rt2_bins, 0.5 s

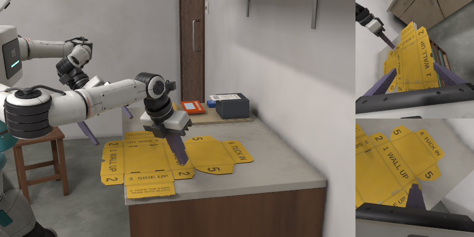R 612 -225 888, 36 26 -90, 71 -70 7, 0. L 420 -31 927, 50 -50 -70, -81 2 -59, 128. Base. Camera 433 -1237 1337, 15 94 -31, 99 -17 -2

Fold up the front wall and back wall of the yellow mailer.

0 134 150 128 176 159 84 255 122 124 106 127 129 127 0 128 128 128
